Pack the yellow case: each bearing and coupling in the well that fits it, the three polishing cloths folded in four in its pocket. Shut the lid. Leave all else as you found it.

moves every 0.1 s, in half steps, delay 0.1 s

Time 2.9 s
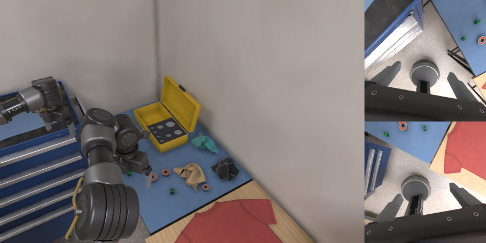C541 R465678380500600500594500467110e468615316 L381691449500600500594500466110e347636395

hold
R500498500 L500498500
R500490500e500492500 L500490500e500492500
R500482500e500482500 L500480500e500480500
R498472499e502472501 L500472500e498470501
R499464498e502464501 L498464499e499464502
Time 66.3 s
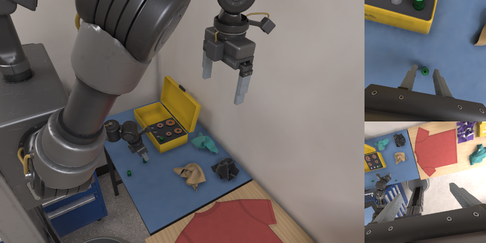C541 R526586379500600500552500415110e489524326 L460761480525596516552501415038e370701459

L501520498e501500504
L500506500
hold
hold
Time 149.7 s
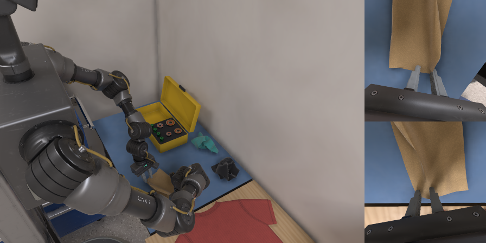C541 R508768411500600500572500569020e500681351 L467767450517598497429510430024e431663499

hold
R500496500 L498496499
R501480498 L495482503
R504464495500500500503 L492466506500500500503
R506452493506500502500 L492454508499500498500
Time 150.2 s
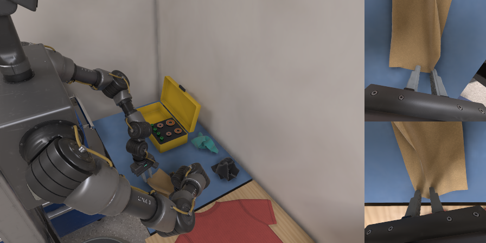C541 R508765411500600500572500569020e501681351 L466764450517598497429510430024e430661501

R507452491513500506507e523488463 L492452506495500495505
R507454491521502508500e530484444 L496456507490500491500
R507460491524504511504e531480432 L498460506489502489503
R505464491526504511500e528480429 L501462504489502487500
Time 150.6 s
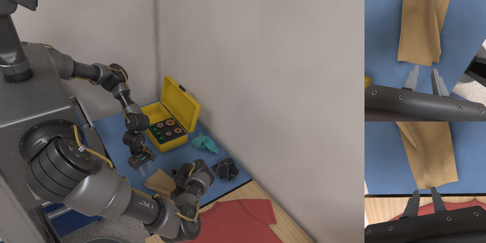C541 R509756410497600508572496569027e505679344 L465756451521598494430511430029e427657507

R504464493528504512500e524480428 L503462505489502487500
R504466493524504511500 L501468504489500489500
R504470493520502510503 L501474504490500491503
R503476497516502509500 L499480502491500493500
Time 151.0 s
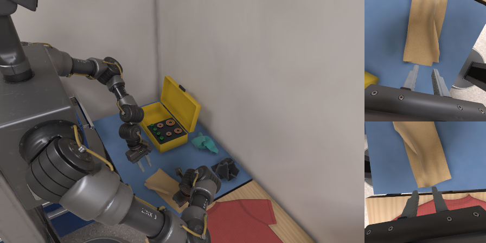C541 R510748408490596528575489565034e509675328 L465748452530594486430511429035e419654516

R503482497513502506500 L499484502493500494500e486488515
L499490502e493490509
R500498500504500501500
hold
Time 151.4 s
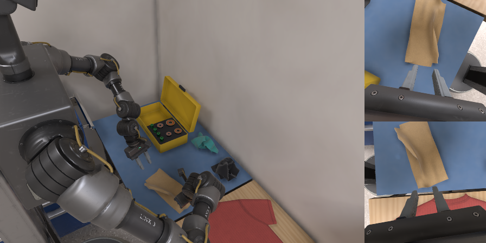C541 R511745407487593534576487564034e509675324 L465745453533593482430511429035e417652518

hold
L513514499504500507496
L526528497510500517490
L541538495513500522500
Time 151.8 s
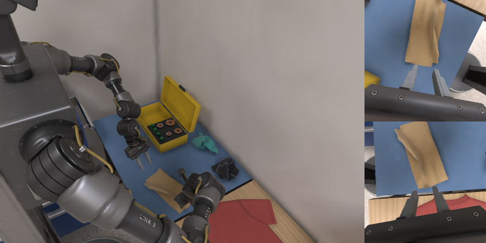C541 R510745408487593535576487563034e509675323 L466746453531593483430511429035e419652517

L545544496515498527493
L545546496515498529500
L543544495515498527496
L538544498514500525500
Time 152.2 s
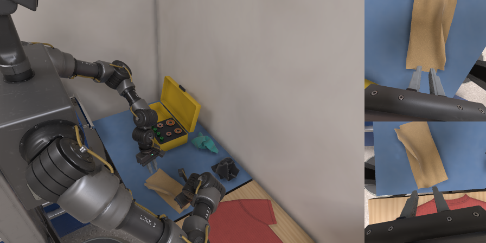C541 R511746407487593535576487563034e509675323 L475755452514599492429504429018e435654502

L532542498513500520500
L522540502
L512538501503498503500
L505532505
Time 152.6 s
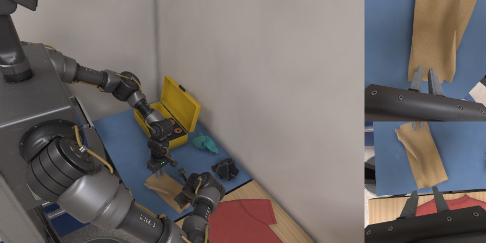C541 R511745407487593535576487564034e509675323 L482763452500600500429500429014e445657486

L503522503500500500500
L505512505
L509504507
L511504511
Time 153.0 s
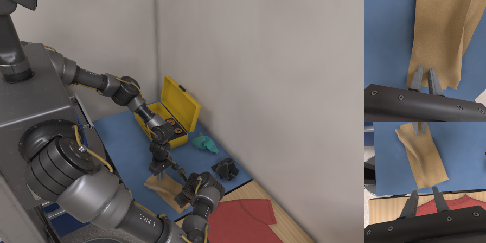C541 R510745407487593535576487564034e509675323 L482768453500600500429500429014e445660482

L514504516
L516504519
L515504521
L514504518
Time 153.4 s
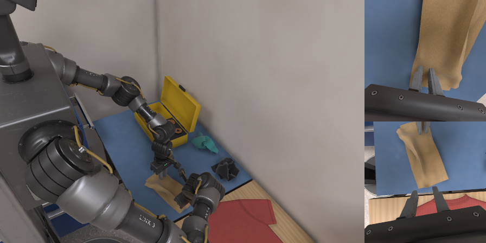C541 R510745407487593535576487564034e509675323 L485768455500600500429499429014e446659481

L512504516
L510504515
L509504513
hold
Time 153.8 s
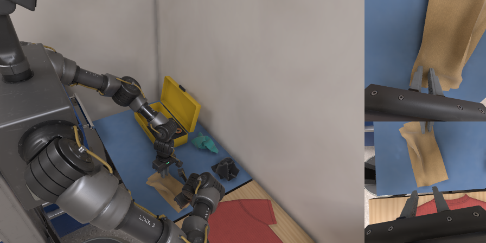C541 R510745407487593535576487564034e509675323 L487768457500600500429499429014e446659481

hold
hold
L503480503499490496500e497486526
L504460499496480493503e491476547
